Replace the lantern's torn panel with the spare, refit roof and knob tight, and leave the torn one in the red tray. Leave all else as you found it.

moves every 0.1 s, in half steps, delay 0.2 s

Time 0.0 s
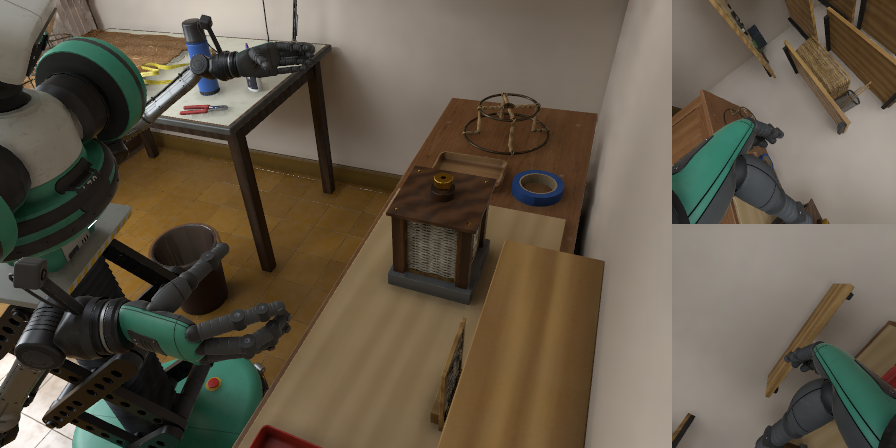C539 R466599348578492562562511423096t515488623i521606624m504606625r487607622l472604602e352660345 L462605525569492428427497431096t515512623i521394624m504394625r487393622l472396602e339648523

hold
B503503495
B512510481
B523519462
B533526447
B539530439
B540530438
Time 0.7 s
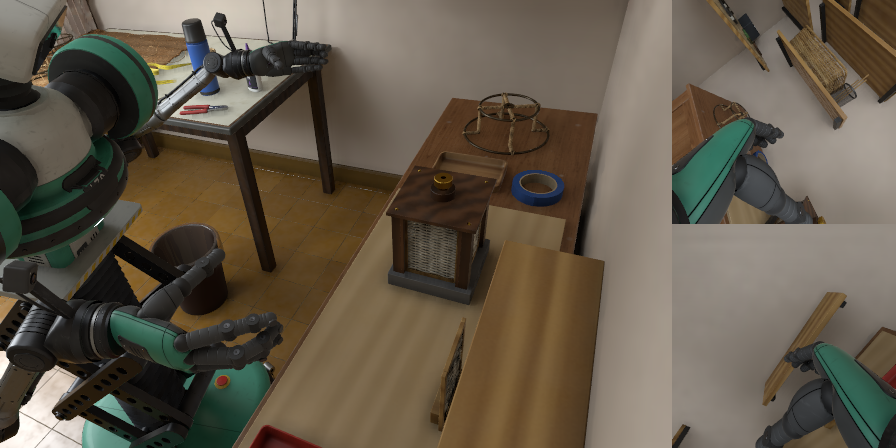C539 R465599344582491556557511418096t515488623i521606624m504606625r487607622l472604602e352660348 L474604521564492423423498436096t515512623i521394624m504394625r487393622l472396602e348648526

B536527443
B527521456
B515512474
hold
hold
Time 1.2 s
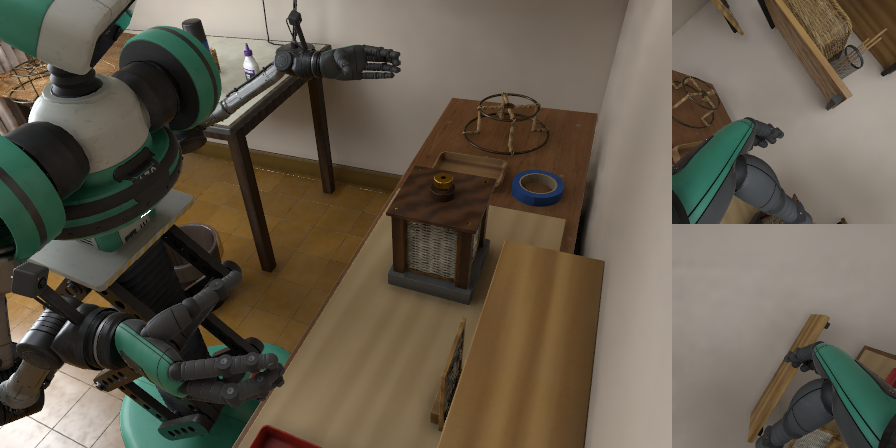C539 R469599334591492540541511409096t515488623i521606624m504606625r487607622l472604602e356660358 L509606506548492413412497452096t515512623i521394624m504394625r487393622l472396602e387648535

hold
hold
hold
hold
hold
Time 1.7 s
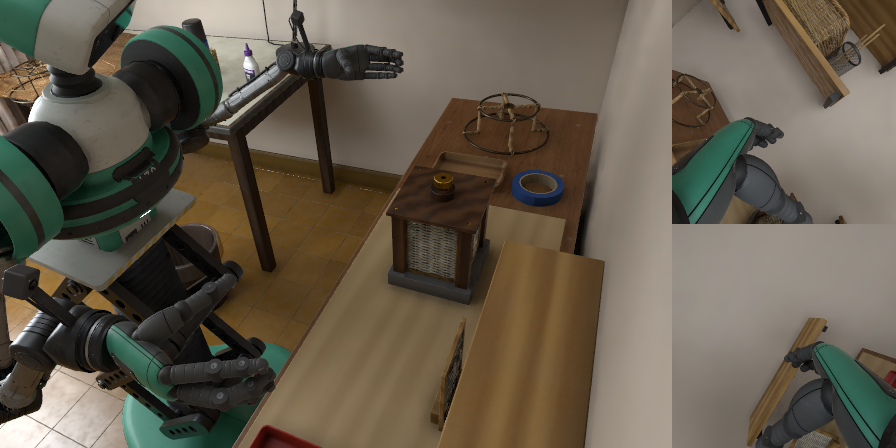C539 R467599333592492539540511409096t515488623i521606624m504606625r487607622l472604602e356660359 L509605505548492412412497452096t515512623i521394624m504394625r487393622l472396602e389648535

hold
hold
Li501500500r500511501l500502501
Li502500500m501500500r500542494l502524507
Li502500500m502500500r502563467l506554496
